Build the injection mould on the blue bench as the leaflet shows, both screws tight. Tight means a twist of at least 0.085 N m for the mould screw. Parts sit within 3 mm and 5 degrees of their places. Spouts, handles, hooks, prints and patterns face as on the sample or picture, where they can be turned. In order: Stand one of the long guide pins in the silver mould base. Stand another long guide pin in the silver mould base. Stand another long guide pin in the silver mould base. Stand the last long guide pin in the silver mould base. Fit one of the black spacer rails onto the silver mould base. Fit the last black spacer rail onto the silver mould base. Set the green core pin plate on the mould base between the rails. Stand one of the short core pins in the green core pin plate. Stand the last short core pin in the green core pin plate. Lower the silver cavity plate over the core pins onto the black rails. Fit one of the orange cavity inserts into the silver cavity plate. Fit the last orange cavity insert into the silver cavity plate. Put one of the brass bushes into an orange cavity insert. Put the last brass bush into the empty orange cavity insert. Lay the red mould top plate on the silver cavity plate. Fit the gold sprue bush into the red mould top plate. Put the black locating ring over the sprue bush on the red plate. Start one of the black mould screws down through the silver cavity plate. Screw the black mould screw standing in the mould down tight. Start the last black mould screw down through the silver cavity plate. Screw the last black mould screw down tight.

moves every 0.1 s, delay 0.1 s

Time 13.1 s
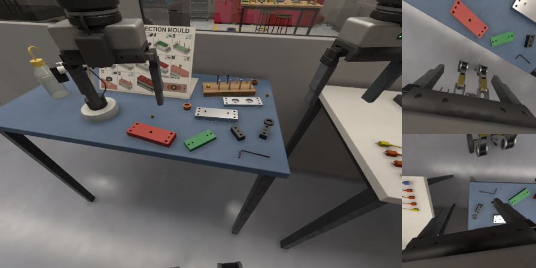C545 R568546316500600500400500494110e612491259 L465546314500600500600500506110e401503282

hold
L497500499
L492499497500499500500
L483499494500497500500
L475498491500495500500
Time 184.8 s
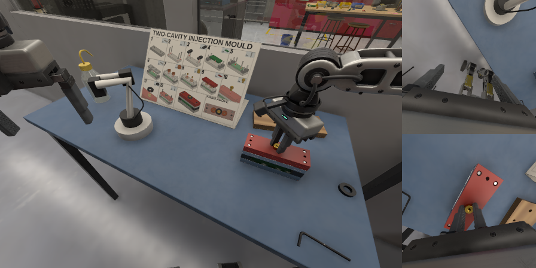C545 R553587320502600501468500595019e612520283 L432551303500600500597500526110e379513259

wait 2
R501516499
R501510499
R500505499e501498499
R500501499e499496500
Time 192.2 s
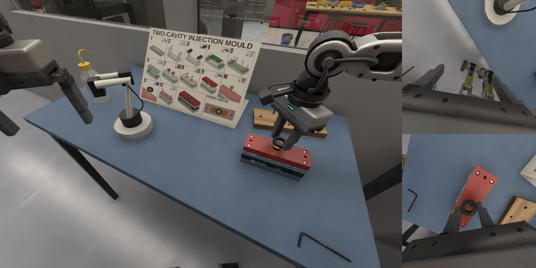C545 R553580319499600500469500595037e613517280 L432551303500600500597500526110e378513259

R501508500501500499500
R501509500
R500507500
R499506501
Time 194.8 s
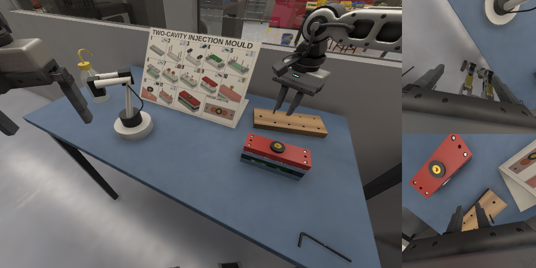C545 R563574348500600499434500575028e605516288 L432550303500600500597500526110e378513259

R515500544501482500500
R515501543501482500500
R514505539500483499500
R511510533500486499500
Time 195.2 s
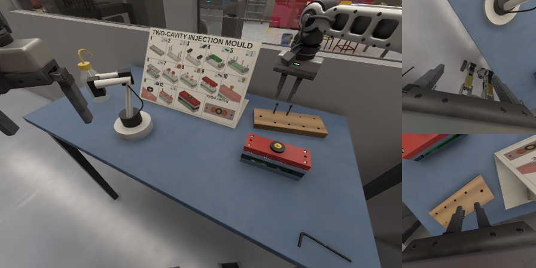C545 R569574366499600500417499555028e595519297 L432550303500600500597500525110e378513259

R508514523501491500500
R504514511501495500500
R502510504
R500505501
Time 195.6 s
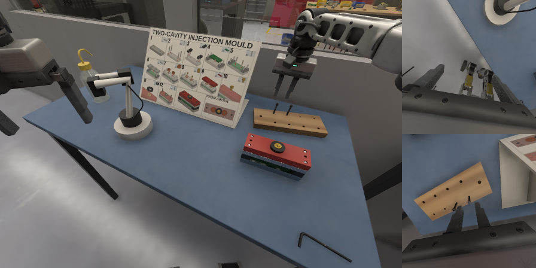C545 R572580374499600499411500545028e585523303 L432550303500600500597500525110e378513259

hold
hold
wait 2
R501505501
R501511501500501499500
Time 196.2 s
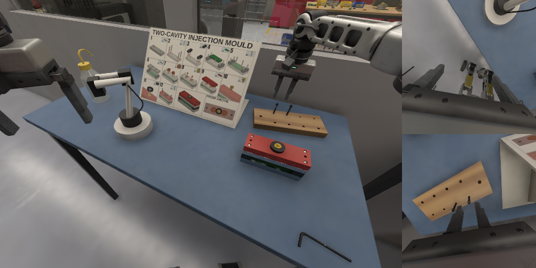C545 R572581374500600500411500545028e585524303 L432550303500600500597500526110e378513259

R500515501
R500515501
R500513500
R500509500
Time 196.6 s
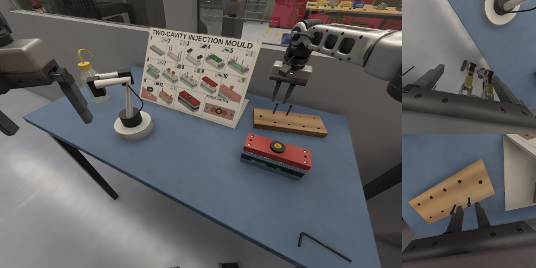C545 R573586374501600500411501546028e585526304 L432550303500600500597500526110e378513259

R500505500
R500502500
hold
hold
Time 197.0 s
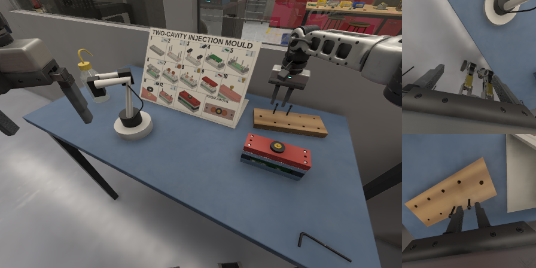C545 R572589374501600500411501546028e585528304 L432550303500600500597500526110e378513259

hold
R500500500501500500472
hold
hold
hold
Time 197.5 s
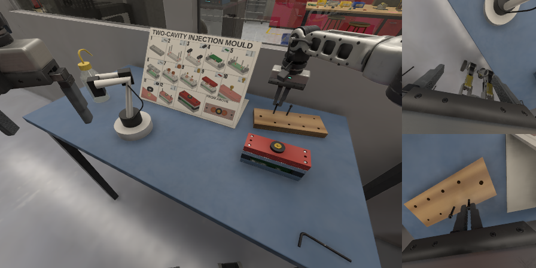C545 R572589374501600501411500546009e585527303 L432550303500600500597500526110e378513259

R500496500
R500490500
R500484500
R500478500
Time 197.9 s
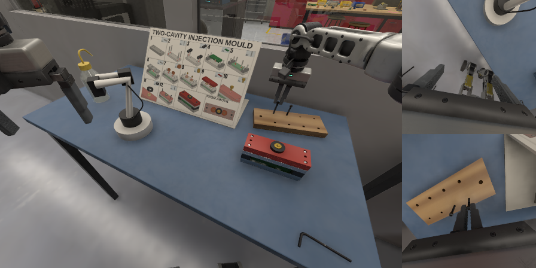C545 R572586374501600501411500546009e585527303 L432550303500600500597500526110e378513259

R498473498499499500500
R494468493499496500500e502481496
R488470484500492500500
R481476473500487500500
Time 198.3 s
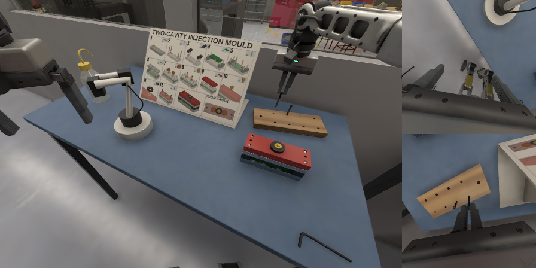C545 R571574373501600500409500542009e586521302 L432550303500600500597500526110e378513259

R474484465500484501500
R472488462499483501500
R472490462499482500500
R471491463499482500500
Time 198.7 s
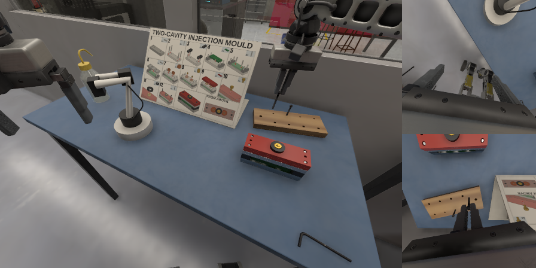C545 R560567358500600500402500520009e595515296 L432550303500600500597500526110e378513259

R471491462499482501500
R471491462499482501500
R472491463500482500500e503492495
R472491463500483500500e501491496
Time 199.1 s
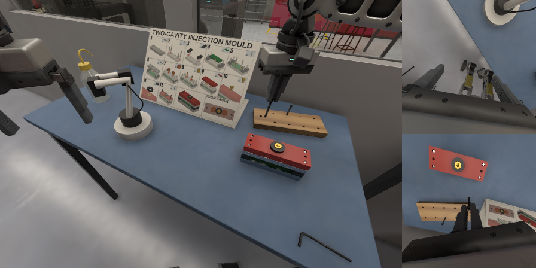C545 R548563342500600500400500493009e599512292 L432550303500600500597500526110e378513259

R474496466499484500500e499493498
R479503472499486500500
R485509481499491500500
R492511490499496501500
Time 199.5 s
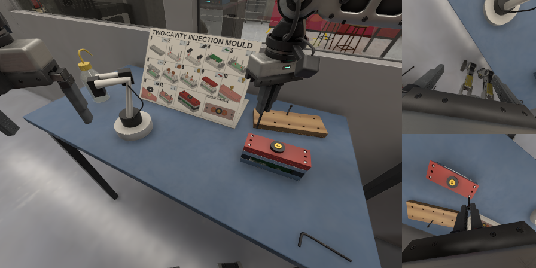C545 R538562328501600500404501471009e599510291 L432550303500600500597500526110e378513259

R497509496500498501500
R500505499
R500501500500500500500
hold
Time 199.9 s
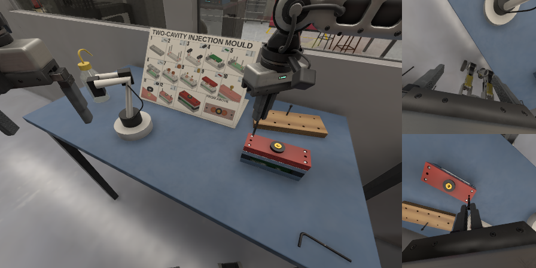C545 R536565327500600500405500469009e599511291 L432550303500600500597500526110e378513259

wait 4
R500505501
R500511501501500499500
R500513501
R500512500
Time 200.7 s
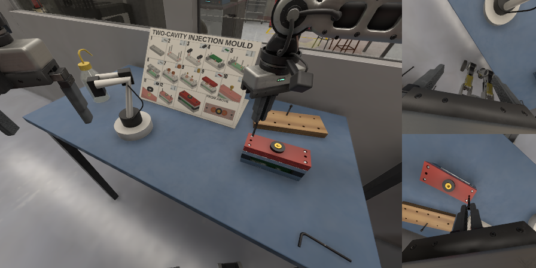C545 R536568327500600500405500469009e599512292 L432550303500600500597500526110e378513259

R500510500
R500507500
R500506500
R500506500
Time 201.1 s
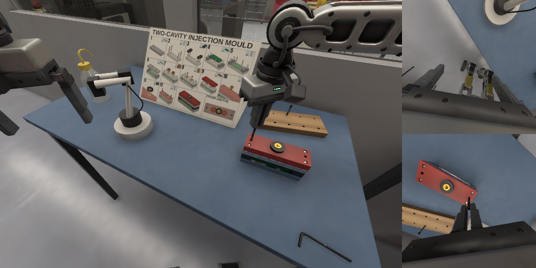C545 R536572327501600501405501469009e599514292 L432550303500600500597500526110e378513259

hold
R500501500
hold
hold
R500504500
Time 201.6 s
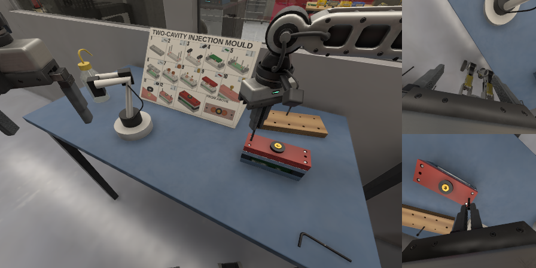C545 R536573327501600501405501469009e599514293 L432550303500600500597500526110e378513259

R500508500
R500513500
R500515500
R500513500
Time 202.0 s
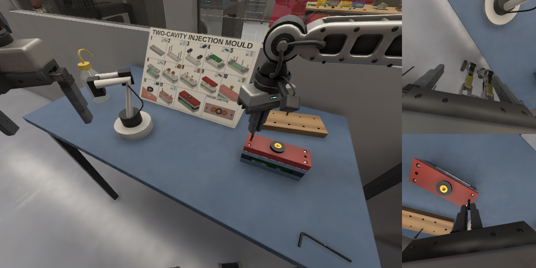C545 R536577327501600501405501469009e599516293 L432550303500600500597500526110e378513259

R500509500
hold
hold
R500500500
